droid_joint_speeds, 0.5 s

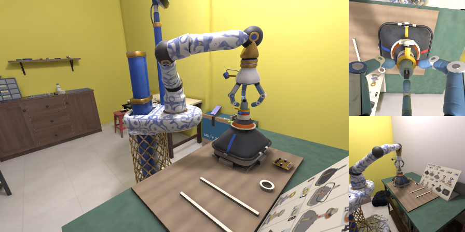R joints -91 -59 -88 90 -57 92 -26, 424 -297 243, -1 5 -100, 89 46 1, 52, tips 0 -34 135, 29 17 135, -29 17 134. Torso joints 493. Base. Camera 293 -995 435, -22 92 -32, 97 22 -6

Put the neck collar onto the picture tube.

[-0.17, 0.02, -0.15, -0.52, -0.01, 0.16, -0.04, 0.64, 0.000, 0.000, 0.000, 0.000, 0.000, 0.000, 0.000, 0.000, 0.000, 0.000, 0.000, 0.000, 0.000]
